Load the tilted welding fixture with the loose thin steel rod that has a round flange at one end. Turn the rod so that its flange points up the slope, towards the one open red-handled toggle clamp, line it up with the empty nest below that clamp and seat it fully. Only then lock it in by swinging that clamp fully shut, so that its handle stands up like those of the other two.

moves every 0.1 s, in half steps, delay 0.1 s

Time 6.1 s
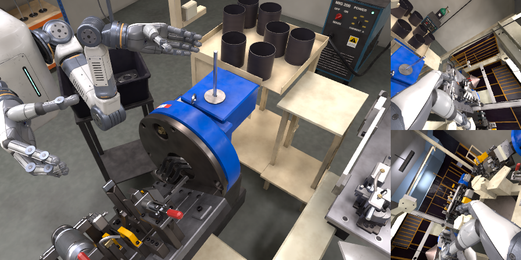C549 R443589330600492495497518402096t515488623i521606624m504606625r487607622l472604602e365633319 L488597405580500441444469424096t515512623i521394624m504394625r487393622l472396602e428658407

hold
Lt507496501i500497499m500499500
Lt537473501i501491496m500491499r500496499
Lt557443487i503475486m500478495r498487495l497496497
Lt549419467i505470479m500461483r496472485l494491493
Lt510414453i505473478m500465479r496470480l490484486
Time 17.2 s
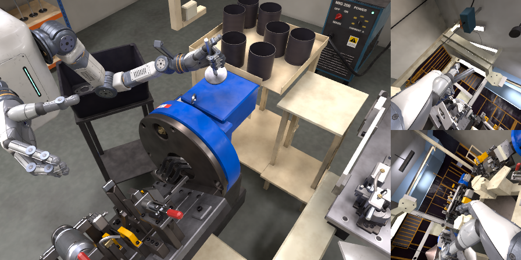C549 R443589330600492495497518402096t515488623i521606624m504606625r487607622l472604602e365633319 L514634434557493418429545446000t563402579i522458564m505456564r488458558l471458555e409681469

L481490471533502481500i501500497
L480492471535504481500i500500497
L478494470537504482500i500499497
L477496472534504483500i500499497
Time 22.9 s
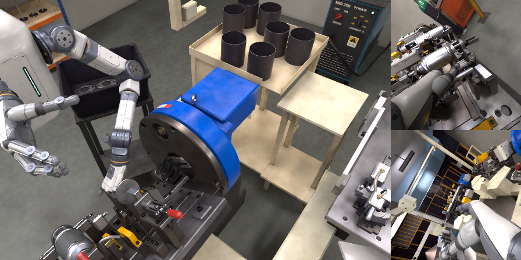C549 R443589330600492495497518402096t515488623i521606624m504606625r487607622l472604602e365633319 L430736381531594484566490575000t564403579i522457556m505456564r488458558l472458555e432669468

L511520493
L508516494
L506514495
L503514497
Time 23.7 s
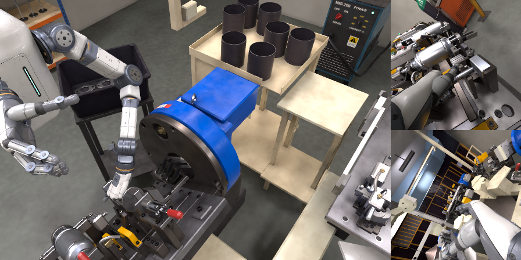C549 R443589330600492495497518402096t515488623i521606624m504606625r487607622l472604602e365633319 L431743379531594484566491575000t564403578i522457556m505456563r488458558l472458555e432671465

L497508503
Lr500499497
hold
L497510503502500499500t500501501i500499498m500499497
Li500499508m500499507r500500505l500500504
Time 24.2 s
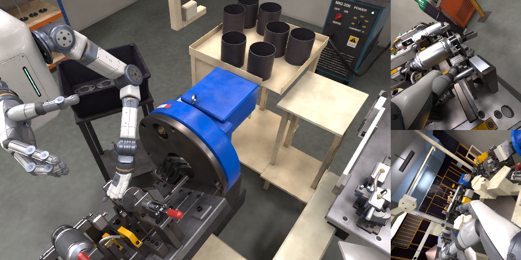C549 R443589330600492495497518402096t515488623i521606624m504606625r487607622l472604602e365633319 L431743379530594484566492575000t563402578i522457556m505457563r488458557l472458555e432671465

L497508503501500496500i500492529m500490524r500491529l499494521
Lt502502502i500477541m500476538r500480538l499487527
Li500474532r501478531l499482524
Lt503502501i500482515r500482515
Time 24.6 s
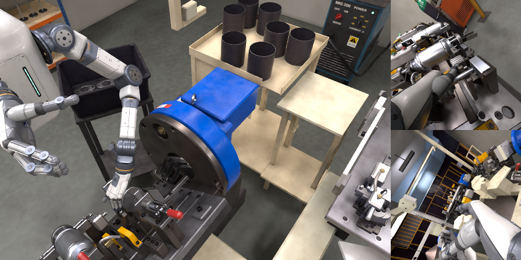C549 R443589330600492495497518402096t515488623i521606624m504606625r487607622l472604602e365633319 L431743379531594483566492575000t563403579i522445591m505443595r489447591l471450579e432671465

Lt501502501i501490505m500490506r499491505
L500506506i500496502r499495502
L495500503t502503501
L487492500t504503501
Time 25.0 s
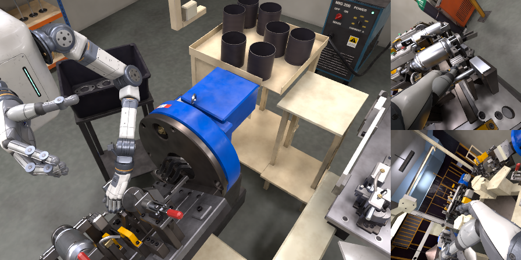C549 R443589330600492495497518402096t515488623i521606624m504606625r487607622l472604602e365633319 L431743379531594484566491575000t561403580i523430600m505428605r487433600l470440586e431671465

L478482496
L471472491500500500500
L469458486498498499500e485508502
L466446488498494501500t500499500i501489505m500488506r500489506l498491505
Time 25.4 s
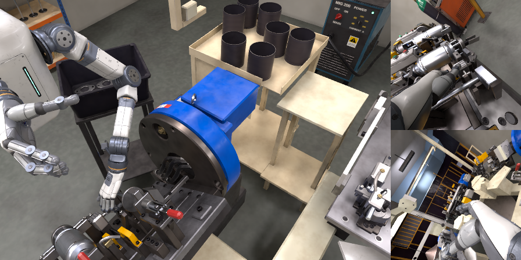C549 R443589330600492495497518402096t515488623i521606624m504606625r487607622l472604602e365633319 L425737377531594484566491575000t565405580i522430600m505428605r487433600l470440586e429673465

L474440490494484505500
L486438492492472506500
L497438491489464507500l500498501
L506440487488464507500
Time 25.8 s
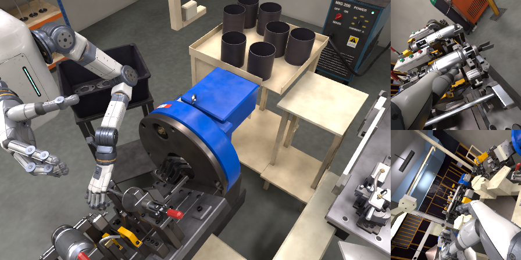C549 R443589330600492495497518402096t515488623i521606624m504606625r487607622l472604602e364633319 L421723375530594484551498586000t565405580i523420605m505416611r487422606l468432591e425674469

L515438484488466507500
L521436479489466509500
L528434477489464509500
L535432475489464507500
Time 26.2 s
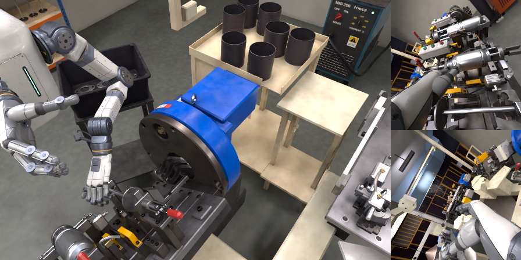C549 R443589330600492495497518402096t515488623i521606624m504606625r487607622l472604602e364633319 L425709371528594483526510596000t565404580i523420605m505416611r487422606l468432591e421677468

L540434472489466507500
L543434469488466507500
L547434468488466507500
L552434466489464507500
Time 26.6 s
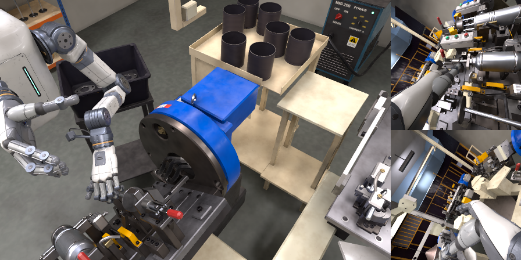C549 R443589330600492495497518402096t515488623i521606624m504606625r487607622l472604602e365633319 L434694364527594482499519598000t565404580i523420605m505416611r487422606l468432591e420679459

L555438462489464507500
L558440461488466505500
L560442461488466505500
L560446460489466507500e520484435
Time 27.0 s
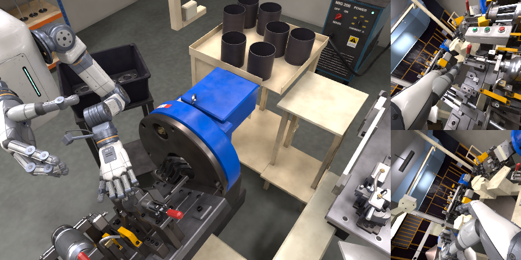C549 R443589330600492495497518402096t515488623i521606624m504606625r487607622l472604602e365633319 L447680356527594481472527592000t565404580i523420605m505416611r487422606l468432591e422679443

L560454460489466507500e534474443
L561458458488464507500e545464453
L559464457488466507500e546460457
L561468456488466507500e541456460
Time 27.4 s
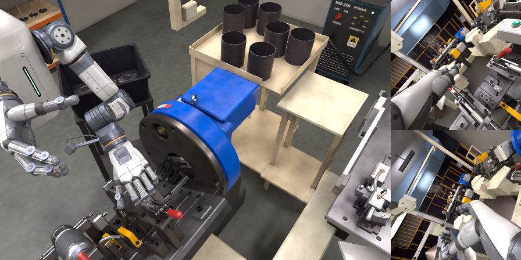C549 R443589330600492495497518402096t515488623i521606624m504606625r487607622l472604602e365633319 L460671346526594480447532579000t565404580i523420605m505416611r487422606l468432591e431671432

L559476455488466507500e535456460
L557484455488468505500e532454462
L557496457491476503500e532454470
L556506460495486503500e522462475
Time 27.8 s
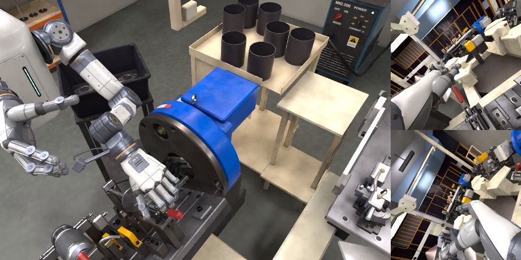C549 R443589330600492495497518402096t515488623i521606624m504606625r487607622l472604602e365633319 L472667338527594479430534563000t565404580i523420605m505416611r487422606l468432591e437664425

L542510473498494501500e509478484
L519508487
L506504495
hold
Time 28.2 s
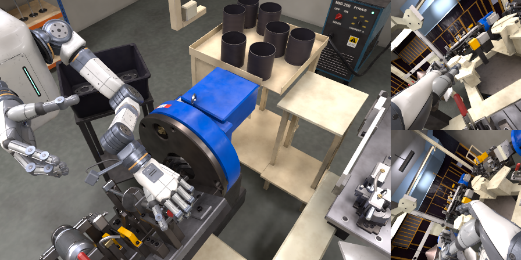C549 R443589330600492495497518402096t515488623i521606624m504606625r487607622l472604602e364633319 L479668333527594478427534559000t565404580i523420605m505416611r487422606l468432591e440658421

L500502500
hold
hold
hold
L508514494
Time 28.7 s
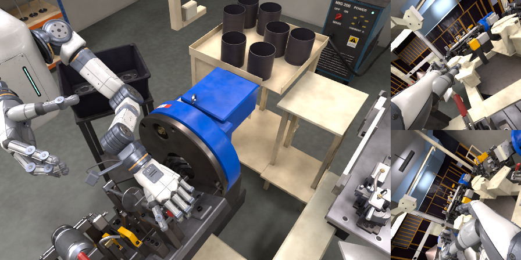C549 R443589330600492495497518402096t515488623i521606624m504606625r487607622l472604602e364633319 L479669333527594478427534559000t565404580i523420605m505416611r487422606l468432591e440658421

L517528486
L520542483
L517550484
L506552493
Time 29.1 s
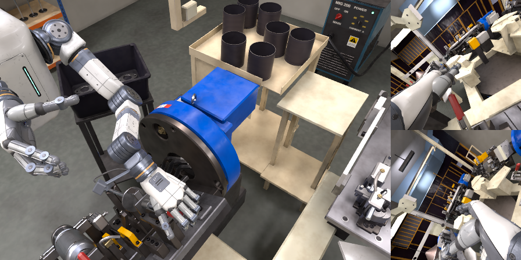C549 R443589330600492495497518402096t515488623i521606624m504606625r487607622l472604602e364633319 L483677330527594479427534559000t565404580i523420605m505416611r487422606l468432591e438659420

L494544505
L480536517
L472522525
L469496526497500497500
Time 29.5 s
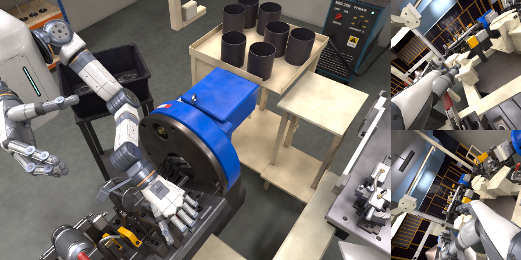C549 R443589330600492495497518402096t515488623i521606624m504606625r487607622l472604602e364633319 L480685333527594478427535559000t565404580i523420605m505416611r487422606l468432591e436664424

L467470526493500494500
L464458529491500489500
L457454533488500486500e499518539
L448460541486500483500
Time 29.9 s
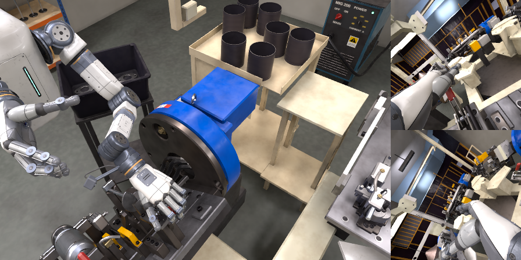C549 R443589330600492495497518402096t515488623i521606624m504606625r487607622l472604602e364633319 L472677339534590472430544557000t565404580i523420605m505414612r487422606l468432591e435668431

L443472545486500483500m500503499
L442488547488500484500
L442502547488500484500m500505497
L443514545488500486500
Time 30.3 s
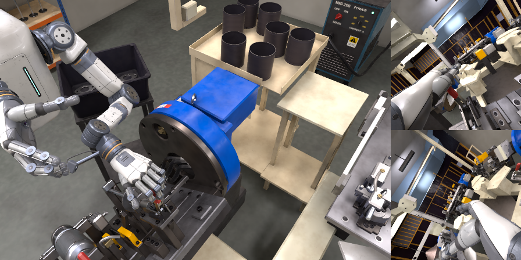C549 R443589330600492495497518402096t515488623i521606624m504606625r487607622l472604602e364633319 L460674348545582464437558552000t565404580i523420605m505413612r487422606l468432591e430675443

L453522538489500488500e470520552
L462528530491500489500m499510497e474514544
L465530527492500491500m499515496e476512539
L471522520495500494500m499518496
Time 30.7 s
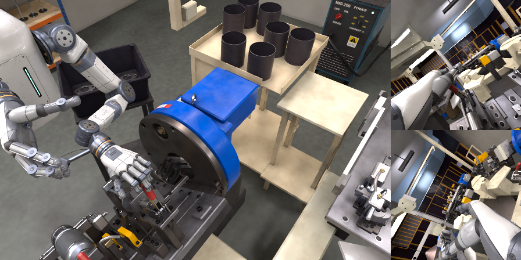C549 R443589329600492495497518402096t515488623i521606624m504606625r487607622l472604602e364633319 L453679354551575458442566547000t565404580i523420605m505404613r487422606l468432591e424678452

L484512512m500519495
Lm500520494
Lm500522493
L493506504m500523493
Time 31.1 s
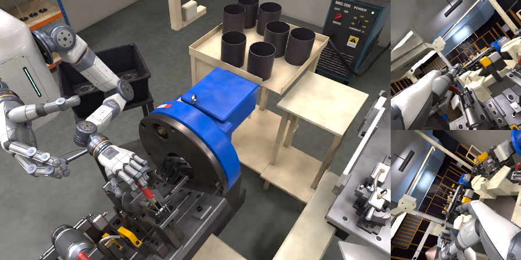C549 R443589329600492495497518402096t515488623i521606624m504606625r487607622l472604602e364633319 L452679354552574457443568547000t565404580i523420605m504405612r487422606l468432591e424678453

L498498499m501524492
L504488493m501525491
L504470495m501524491
L499454502503498503500m500519492
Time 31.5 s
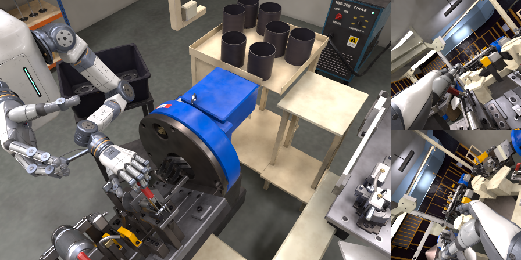C549 R443589330600492495497518402096t515488623i521606624m504606625r487607622l472604602e365633319 L454675353552574457443567547000t565404580i523420605m505421608r487422606l468432591e425677451

L497444518511498512500m500513494
L495440538517498520500m500508495e528482475
L496444555520500525500m500492505e534478483
L496450568520500525500m500488507
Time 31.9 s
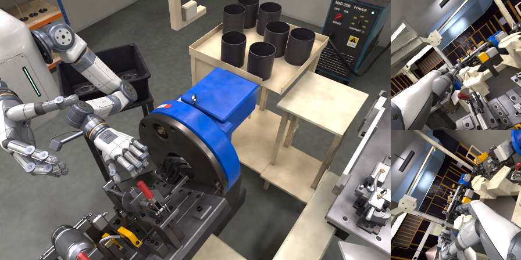C549 R443589330600492495497518402096t515488623i521606624m504606625r487607622l472604602e365633319 L452664359544583465435556552000t565404580i523420605m505434602r487422606l468432591e429675447

L496464568516500517500m500487506
L500476563510500509500m500490504
L504488543505500504500
L505494525503500503500
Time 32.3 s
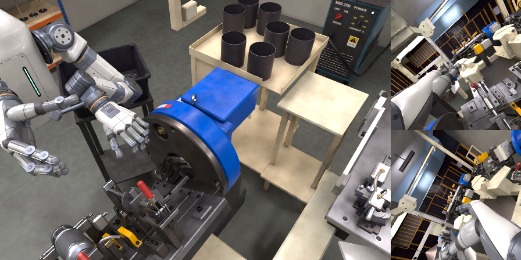C549 R443589330600492495497518402096t515488623i521606624m504606625r487607622l472604602e365633319 L451658374534590473430543557000t565404580i523420605m505417611r487422606l468432591e434672449

L503498509
hold
hold
hold
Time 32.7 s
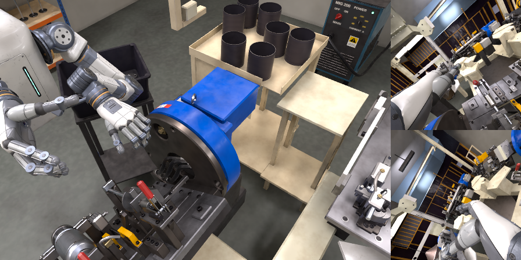C549 R443589330600492495497518402096t515488623i521606624m504606625r487607622l472604602e365633319 L452657376533591473430542557000t565404580i523420605m505416611r487422606l468432591e434672450

hold
hold
hold
hold
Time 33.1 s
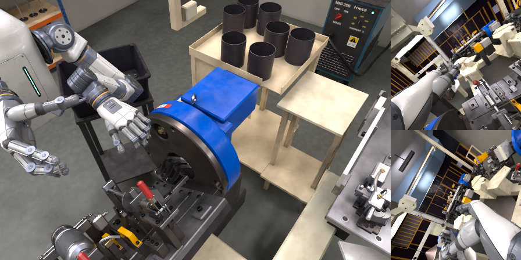C549 R443589330600492495497518402096t515488623i521606624m504606625r487607622l472604602e365633319 L452657376533591473430542557000t565404580i523420605m505416611r487422606l468432591e434672450

hold
hold
hold
hold
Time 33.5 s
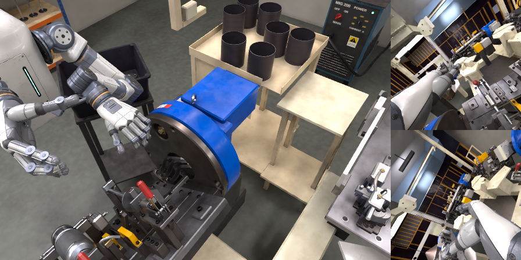C549 R443589330600492495497518402096t515488623i521606624m504606625r487607622l472604602e365633319 L452657376533591473430542557000t565404580i523420605m505416611r487422606l468432591e434672450

done
